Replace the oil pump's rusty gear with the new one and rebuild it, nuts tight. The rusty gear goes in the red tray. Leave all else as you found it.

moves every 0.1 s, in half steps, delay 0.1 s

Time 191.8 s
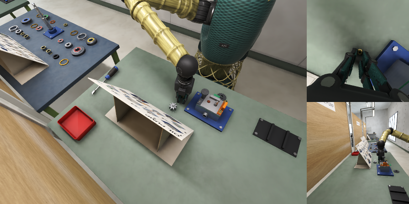C559 R526664354501600500593500463019e467574454

hold
hold
R500476500
R502450499e505484511
R505422497500502500500e509474513
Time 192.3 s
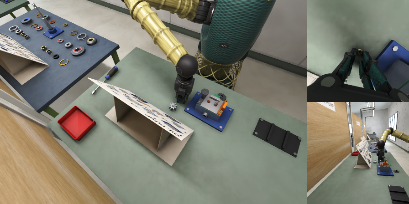C559 R526662354501600500593499463019e467573455

R509406491500504500500e515466511
R514398485500508500500e524460503
R521402478500512500500e531460492
R532410465500516500500e543458477
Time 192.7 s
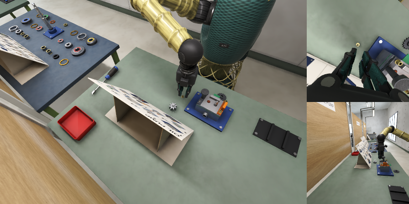C559 R527643352501600500592499460019e470566457

R542422453501520502500e552460463
R556446440501528502500e561466444
R564468432500534500500e567472432
R567490425500536500500e571478427
